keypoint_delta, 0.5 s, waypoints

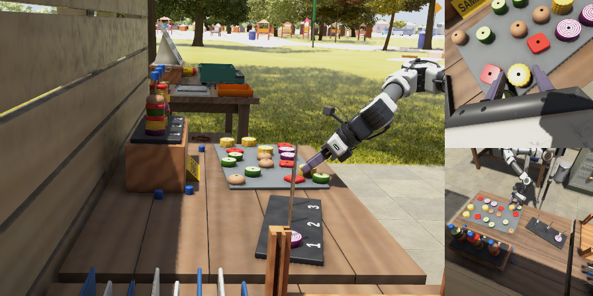R 248 366 1205, -65 71 27, 38 -1 92, 56. Base. Camera 403, 1 26 97, 100 -3 0

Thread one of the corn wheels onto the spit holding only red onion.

R500509500507501518492501481 B500500500
